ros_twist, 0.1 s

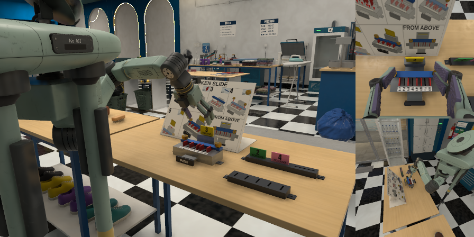R 522 -330 157, 52 -24 -82, -42 -91 0, 87. Base. Camera -450 -497 415, 94 24 -26, 25 -97 -3

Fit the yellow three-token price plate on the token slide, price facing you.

twist: {linear: {x: -0.130, y: 0.055, z: 0.081}, angular: {x: 0.05, y: 0.00, z: -0.02}}
gripper: {position: 0.095}
cmd_vel: {linear: {x: 0.000, y: 0.000}, angular: {z: 0.00}}
